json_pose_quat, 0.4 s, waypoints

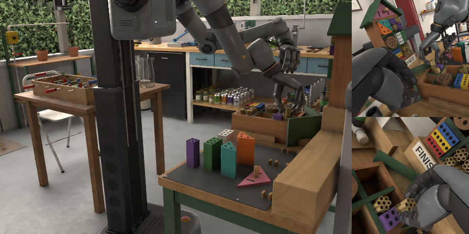R 617 -82 123, 1 -1 -100, 96 27 1, 22, tips 16 27 124, 25 66 125, 6 66 125, -13 41 62. L 570 203 210, -7 -53 -85, -52 74 -42, 10, tips 17 -34 123, 25 -60 124, 6 -60 125, -14 -60 121. Base. Camera 702 -1224 441, -38 88 -29, 92 39 -3
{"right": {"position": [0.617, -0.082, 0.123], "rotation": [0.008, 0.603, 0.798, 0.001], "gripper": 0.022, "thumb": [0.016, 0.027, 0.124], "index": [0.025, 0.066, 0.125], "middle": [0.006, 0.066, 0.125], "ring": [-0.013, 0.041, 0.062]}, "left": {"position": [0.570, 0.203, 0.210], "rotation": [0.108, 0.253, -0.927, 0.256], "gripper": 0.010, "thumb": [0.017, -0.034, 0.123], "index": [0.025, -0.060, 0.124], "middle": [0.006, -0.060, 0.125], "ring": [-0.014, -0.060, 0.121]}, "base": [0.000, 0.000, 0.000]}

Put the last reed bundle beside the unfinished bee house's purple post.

{"right": {"position": [0.617, -0.082, 0.116], "rotation": [0.009, 0.603, 0.798, 0.003], "gripper": 0.007, "thumb": [0.017, 0.033, 0.122], "index": [0.025, 0.063, 0.124], "middle": [0.006, 0.064, 0.125]}, "left": {"thumb": [0.016, -0.034, 0.124], "index": [0.024, -0.060, 0.125]}}
